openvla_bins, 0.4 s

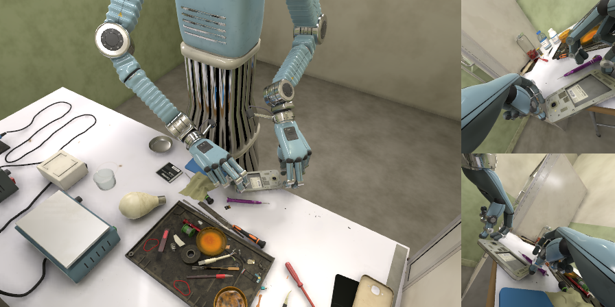R 14 85 810, 41 81 41, 49 18 -85, 32, tips 19 66 127, 25 115 127, 6 115 127, -9 63 72, -20 61 63. L 166 68 849, -2 69 72, -29 -69 66, 22, tips 16 -69 127, 26 -107 128, 7 -109 127, -9 -63 71, -21 -60 63. Camera 679, 2 -69 -72

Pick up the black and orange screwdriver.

126 129 128 128 128 128 83 125 125 128 128 128 128 128 128 128 128 128 128 128 128 128 131 128 129 128 128 128 54 128 128 128 128 127 127 128 128 128 128 128 128 128 128 128
